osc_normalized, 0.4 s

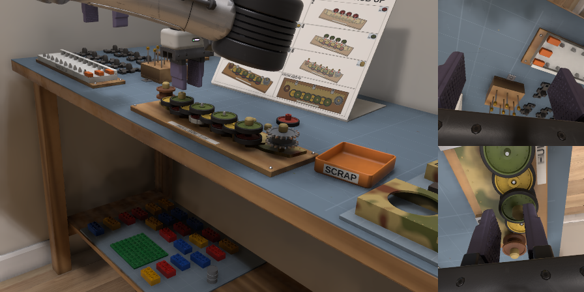R 416 -268 90, 1 0 -100, -98 21 -1, 28. L 449 18 180, 0 0 -100, 0 100 0, 94. Base. Camera -296 -889 323, 74 56 -37, 61 -79 4

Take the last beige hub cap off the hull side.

[-0.018, 0.024, -0.120, -0.001, 0.006, 0.012, 0.40, 0.000, 0.000, 0.000, 0.000, 0.000, 0.000, -1.00, 0.000, 0.000, 0.000]
